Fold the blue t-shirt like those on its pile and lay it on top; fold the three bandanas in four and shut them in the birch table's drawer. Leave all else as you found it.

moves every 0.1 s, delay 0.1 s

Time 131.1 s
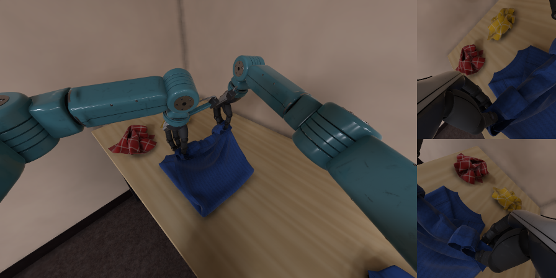C540 R517590372516597483433524571004t517540623i522559625m504559625e554546300 L480590337516597482566476429002t516460623i519442625m504443624e422540297 E500540

hold
hold
hold
hold
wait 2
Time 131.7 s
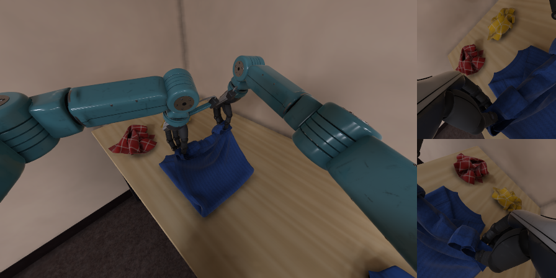C540 R517590372516597483433524571004t517540623i522559625m504559625e554546300 L480590337516597482566476429002t516460623i519442625m504443624e422540297 E500540

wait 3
R501500499 L501500499
R502500498 L502500498 B501501500
R503500498 L503500497 B502503500
R503500497 L503500497 B503504500
R503500496 L503500497 B504504500
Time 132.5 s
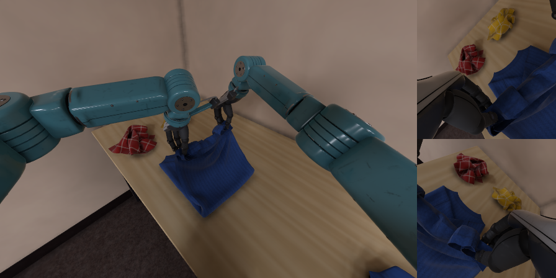C540 R517590371516597483433523571004t517540623i522559625m504559625e557547300 L481590337516597482566476429002t516460623i519442625m504443624e423540298 E500540

R505500495 L505500496 B505505500
R507501495 L507500495 B505505500
R506500494 L506500494 B505506500
R507500493 L507500493 B506507500
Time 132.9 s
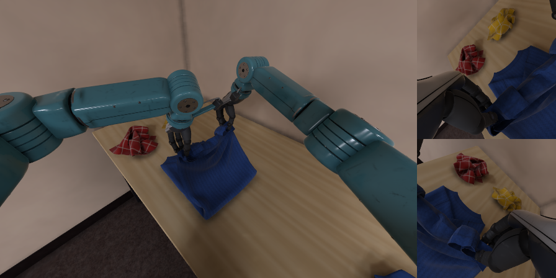C540 R520590369516597483433523571004t517540623i522559625m504559625e563550300 L483590334516597482566476429002t516460623i519442625m504443624e424540298 E500540

R508500493 L508500493 B507508500
R508500493 L509500493 B508508501
R509500492 L509500492 B508509501
R510500491 L510500491 B508510500
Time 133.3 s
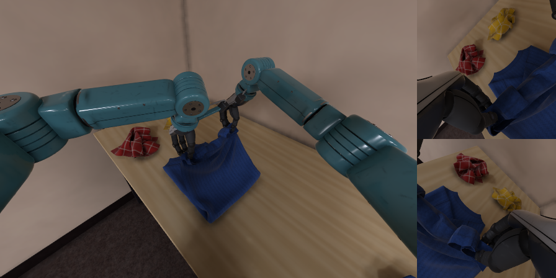C540 R524590366516597483433523571004t517540623i522559625m504559625e570553299 L487590331516597482566476429002t516460623i519442625m504443624e427540298 E500540

R510500491 L510500491 B509510500
R511500490 L510500491 B510510500
R512501490 L511500491 B510511500
R512500490 L512500489 B510511500
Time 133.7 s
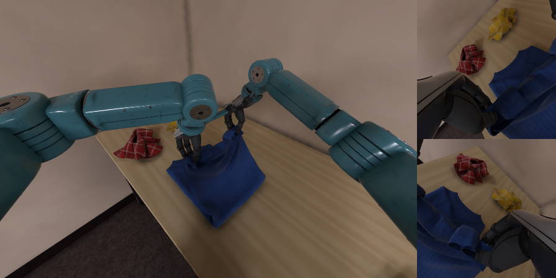C540 R528590362516597483433523571004t517540623i522559625m504559625e577555298 L491590328516597482566476429002t516460623i519442625m504443624e429541299 E500540

R511499489 L512500489 B510512500
R512500489 L512500489 B511512500
R513500489 L512500489 B511512500
R513500489 L513500489 B511512501
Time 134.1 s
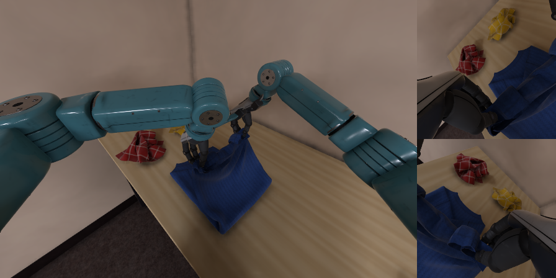C540 R533590357516597483433523571004t517540623i522559625m504559625e584558295 L496590323516597482567476429002t516460623i519442625m504443624e434541299 E500540

R513500488 L514500488 B511513501
R513500488 L513500488 B511513500
R513500489 L512500488e510497500 B512513500
R514500488 L513500489 B512513500
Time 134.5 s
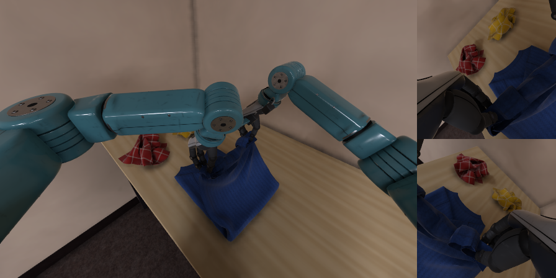C540 R539590352516597483433523571004t517540623i522559625m504559625e591560292 L502590318516597482566476429002t516460623i519442625m504443624e439541300 E500540

R513500488 L513500489 B511512500
R513500488 L513500488 B511512500
R513500489 L513499488 B511512501
R513500489 L512500489 B511513501
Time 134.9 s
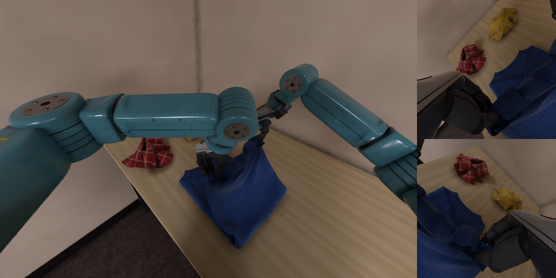C540 R544590348516597483433523571004t517540623i522559625m504559625e597561289 L507590314516597482566476429002t516460623i519442625m504443624e444541300 E500540

R512500489 L512500490 B511512500
R511500489 L512500489 B511512500
R512500490 L512500490 B510511500
R511500490 L511500490500501500500 B509511500
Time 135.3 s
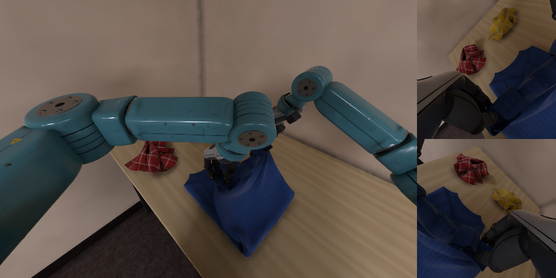C540 R549590343516597483433523571004t517540623i522559625m504559625e603562285 L512590309516597482566476429002t516460623i519442625m504443624e449541300 E500540

R510499490 L510500490 B509510500
R510500491 L510500490 B509510500
R510500492e512497492 L510500492 B509509500
R509500492 L509500492 B508509500
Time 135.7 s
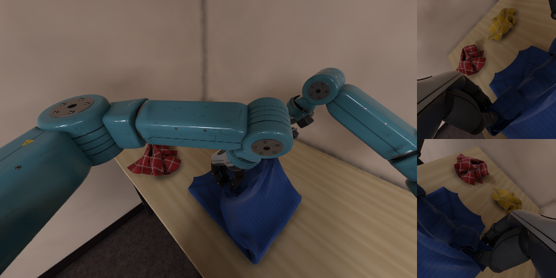C540 R554590339516597483433523571004t517540623i522559625m504559625e608562281 L517590305516597482566476429002t516460623i519442625m504443624e454541299 E500540

R509499492 L508499493 B507508501
R508500492 L508499493 B507508501
R507500494 L507500494 B506507500
R506500495 L506500494 B505506500
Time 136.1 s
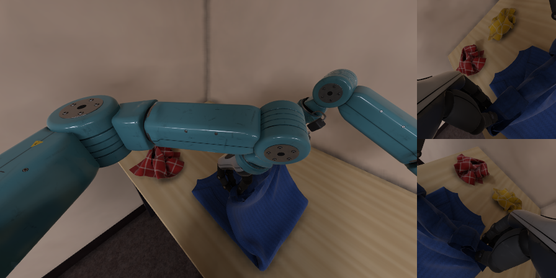C540 R557590336516597483433524571004t517540623i522559625m504559625e612561278 L520590302516597482566476429002t516460623i519442625m504443624e457541298 E500540

R506500495500501500500 L506500494 B505505500
R505500495 L506500495 B505505500
R504500497 L504500497 B504504500
R503500498 L503500498 B503503500
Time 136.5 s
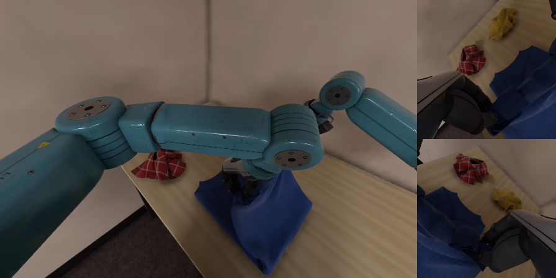C540 R559590334516597483434523571004t517540623i522559625m504559625e614561276 L522590300516597482566476429002t516460623i519442625m504443624e460542297 E500540

R503500497 L503500498 B502502500
L502500498
B500501500
hold
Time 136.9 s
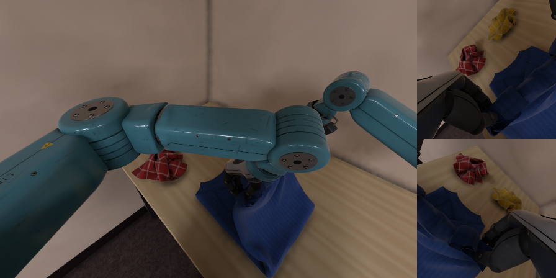C540 R560590333516597483434523571004t517540623i522559625m504559625e614561275 L523590299516597482566476429002t516460623i519442625m504443624e460542297 E500540

hold
hold
hold
R498503502499500499500 L498503502499500499500
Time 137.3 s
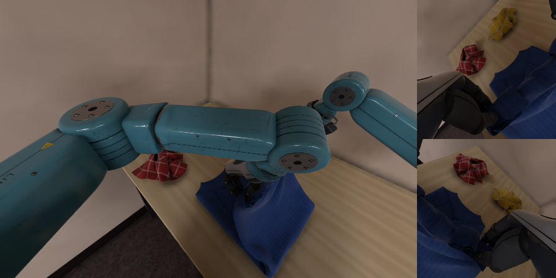C540 R560590333516597482434524571004t517540623i522559625m504559625e614561275 L523590299516597482566476429002t516460623i519442625m504443624e460542297 E500540

R495507505498500498500 L495507505498500498500e491498502
R493512509496500496500 L492512509496500497500e486496503
R491515511495500495500 L491515511495500496500e481495504
R490516512495499495500 L490516512495500495500e480498504
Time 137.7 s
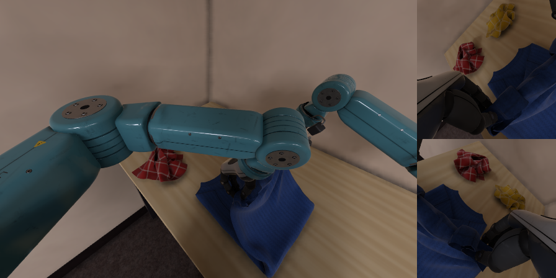C540 R557594336520595477435531570004t517540623i522559625m504559625e609562280 L520594302520595478565470430002t516460623i519442625m504443624e455541298 E500540

R490516512496499495500 L490516513495499495500e479503503
R491516512496500495500 L490516513495499495500
R490517511495500495500i498483494 L490517512495500495500
R491517511496500496500 L490518511496500496500
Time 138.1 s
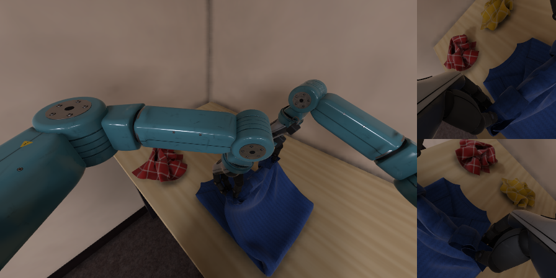C540 R554601341527592471437540567004t517540623i521559625m504559625e600563286 L516601307527592471563460433002t516460623i519442625m504443624e447544300 E500540

R491517511498500497500i499483493 L491518511497500497500
R492517511499500498500t502524489m500492496 L492517511498500498500
R492518510499500498500 L492517510499500498500
R492518510498500498500 L491518510499500498500
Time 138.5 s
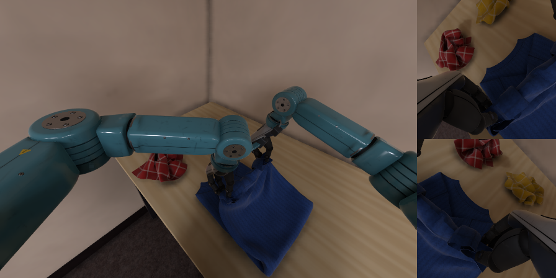C540 R550609345530590468439544566004t517540623i522558625m504558624e593565290 L513609311530590468561456434002t516460623i519442625m504443624e442549300 E500540

R492518510m501492497 L491518510498500498500
R492518510498500499500 L492518511498500498500
R492518510498500498500 L492518510498500498500
R493519509497500497500 L492519509497500497500
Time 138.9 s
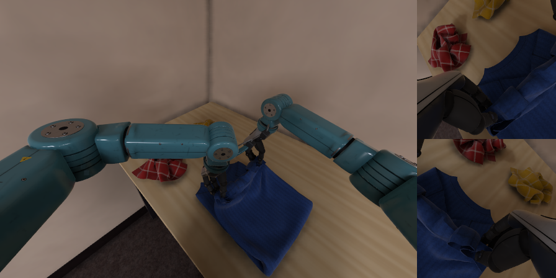C540 R547617350533587464440549564004t517539623i522558625m504558625e585566293 L509617316533588465560452436002t516460623i519442625m504443624e438554299 E500540

R493520509497500496500 L493520509496499496500
R493520508496500496500 L494520508496499496500
R493520509496500495500 L493520508496500496500
R493520509496499495500 L493520508495500495500
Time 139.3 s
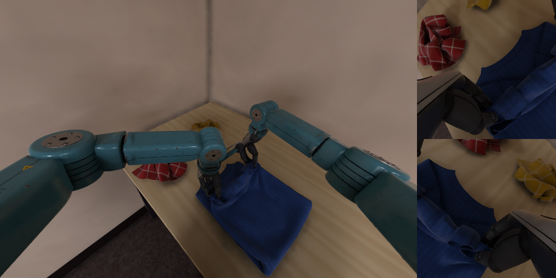C540 R544625353537583459443555561004t517539624i522558625m504558625e573566296 L507625319537584460557445439002t516460623i519443625m504443624e435560298 E500540

R493519509496499496500 L494519508495500495500
R495516507497500497500 L495516506497500496500
R497511503498500497500 L496512504498500498500
R499506500 L498506503499500499500
